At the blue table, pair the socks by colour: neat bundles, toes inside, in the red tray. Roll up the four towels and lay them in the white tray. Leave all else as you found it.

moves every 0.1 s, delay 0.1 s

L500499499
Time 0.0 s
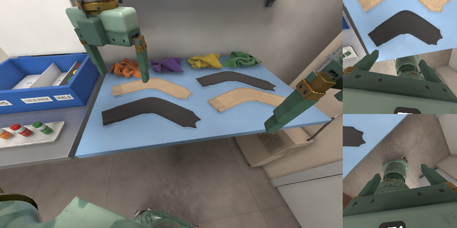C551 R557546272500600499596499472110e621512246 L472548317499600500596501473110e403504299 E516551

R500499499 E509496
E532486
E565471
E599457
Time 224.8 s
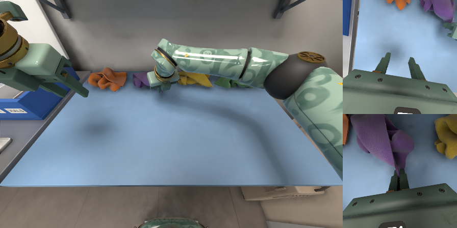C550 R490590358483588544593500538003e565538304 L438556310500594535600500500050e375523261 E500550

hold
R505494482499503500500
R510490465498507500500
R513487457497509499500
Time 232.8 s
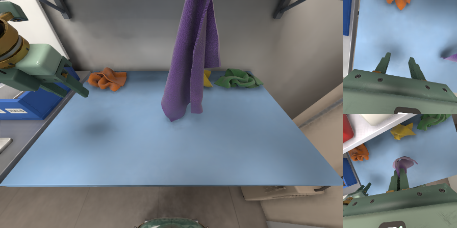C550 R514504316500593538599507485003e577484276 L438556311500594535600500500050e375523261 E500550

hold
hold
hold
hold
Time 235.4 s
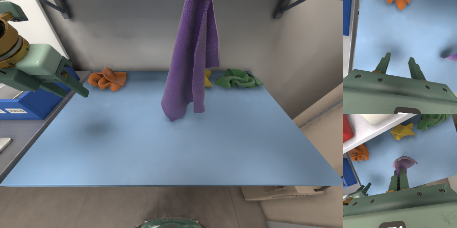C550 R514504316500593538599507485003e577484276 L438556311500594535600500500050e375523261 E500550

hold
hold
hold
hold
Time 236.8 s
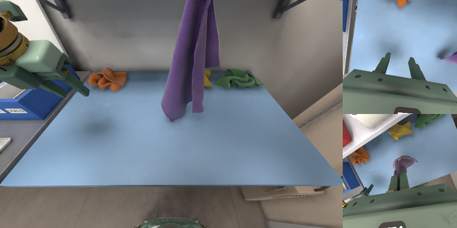C550 R515504316501593536596509475003e576483276 L439555310504595531600494506050e375523261 E500550

R503498499498517505500 L508495498494491489500
R502498499497517505500 L508495498494491489500
R503498499497517505500 L508495498494491490500
R503499499498517505500 L508496498494491490500
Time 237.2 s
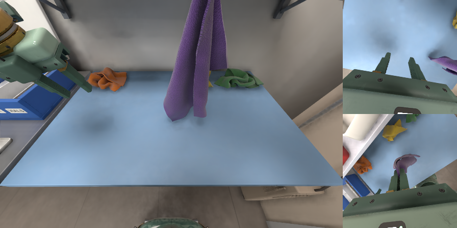C550 R516504316503594533586514451003e575483275 L442554310515596524596480520050e375523261 E500550

R503498499498517505500 L508495499495491490500
R502498498497517505500 L508495499494491489500
R502498498497517505500 L508495499494491489500
R502498499498517505500 L508495499494490489500
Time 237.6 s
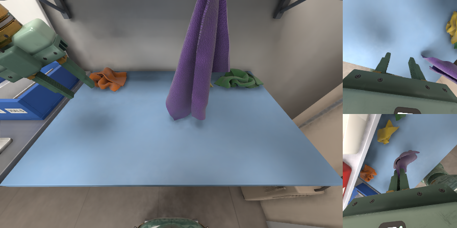C550 R517503316504596528570518431003e574483275 L446552309526595519588468535050e375523261 E500550

R503498499498517505500 L508494498495491490500
R503498499498517505500 L508494498495491490500
R503498499497517505500e499503504 L508494499494491490500
R502498499497517505500 L508494500494491489500
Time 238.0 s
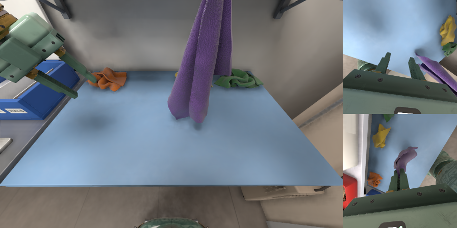C550 R518503315503597524549520415003e574483276 L449550309538591516577459550050e374524260 E500550

R502499499497517505500 L507495500494491489500
R502498498498517505500 L507495499494491489500
R502498498498517505500 L508494499494491490500
R502498499498517504500 L509494499494491490500
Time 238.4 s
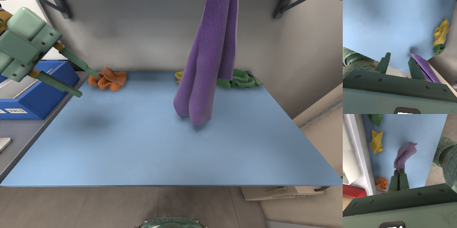C550 R519502315501598520525519405003e574484277 L452548309550585513562454563050e373526258 E500550

R503498500497518503500 L510494498493491490500
R503499499498519503500 L512494497491492489500
R504499499498520502500 L513494497490492489500
R505499499498520502500 L514494498490492489500
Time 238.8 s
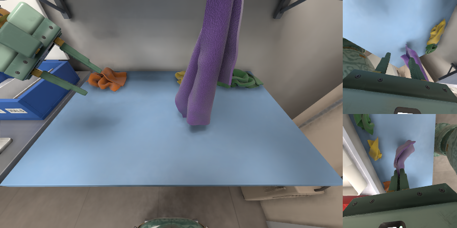C550 R520502315501599516498516401003e574484277 L457546309561578512546453576050e373527257 E500550

R504499499498520502500 L513494497490492489500
R503499498498519501500 L513494497491492490500
R503499499497519501500 L513493498491492490500
R503499499498520502500 L513493498490492489500
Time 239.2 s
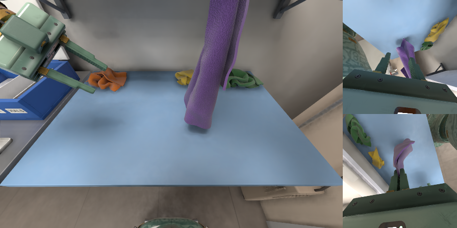C550 R521502315503599512469512406003e573484277 L462543308571570509529459587050e372528257 E500550

R504499499498520502500 L513493498490492489500
R504499498498519502500e499495495 L513494498490492489500
R503498499498519502500e499496495 L513494498490492489500
R503498499498520502500 L513493498491492489500
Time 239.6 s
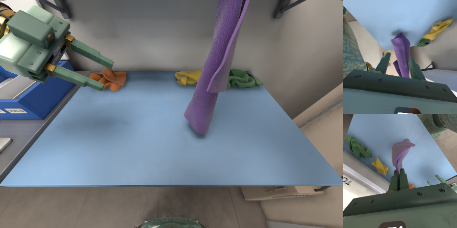C550 R523501315503600508446509416003e573483276 L467541307579561509514468594050e372530257 E500550

R503499499498520502500 L513493499491492489500
R504500499497519502500 L512493499490492489500
R503499499497519502500 L512494499490492490500
R503499499498520501500e500498497 L512493498490492490500
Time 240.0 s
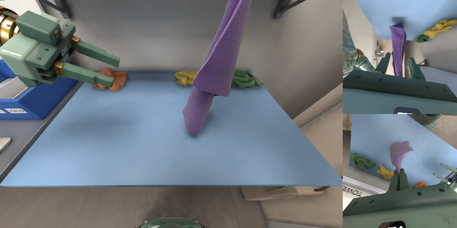C550 R524501315502600504422504438003e573483276 L473538307587547511497483598050e371531257 E500550

R503499499498520501500 L513493498490492489500
R503498498498518502500e501497497 L511494499491493490500
R502499499499511501500 L507496499495496494500
hold
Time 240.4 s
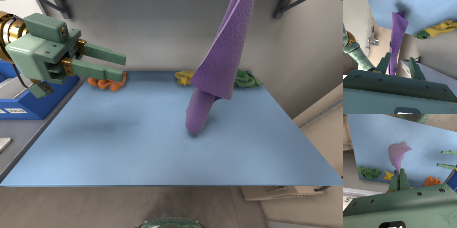C550 R525501315501600500409501459003e573482275 L478536307592537515485497599050e371532257 E500550

R500500499500501500500 L500499499500499499500
hold
hold
hold
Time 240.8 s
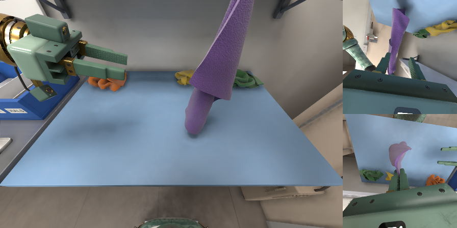C550 R526501315500600500406500466003e574482275 L479535307593534517482500598050e371532256 E500550

hold
hold
hold
hold
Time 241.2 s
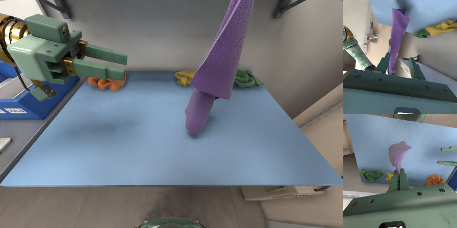C550 R526501315500600500406500466003e574482275 L479535307593534517482500598050e371532256 E500550

hold
hold
hold
hold
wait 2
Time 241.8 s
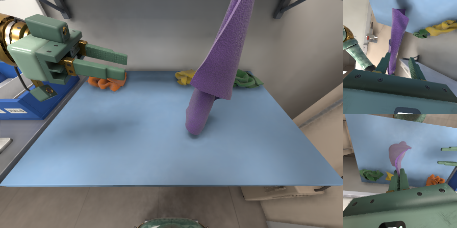C550 R526501315500600500406500466003e574482275 L479535307593534517482500598050e371532256 E500550

hold
hold
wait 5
L517502497500504497494
L535505495501507494488
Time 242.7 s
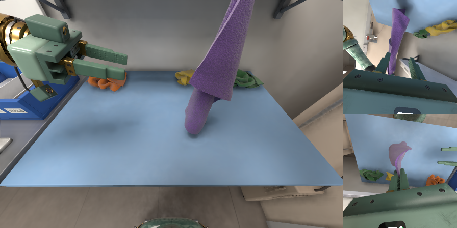C550 R526501315500600500406500466003e574482275 L479535307593534517482500598050e371532256 E500550

L543507494501508492500
L542506493501507492494e519504532
L540505493501507492500e522506532
L540505493501507493500
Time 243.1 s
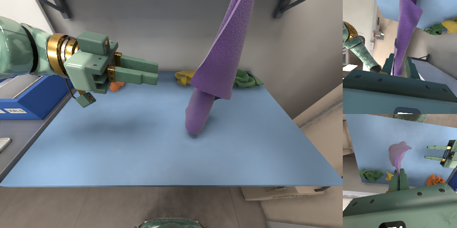C550 R526501314500600500406500466003e573482274 L497538304597523506494500600032e378533269 E500550

L533504495501505495500
L525503497
L521503498
L521503498500499500496
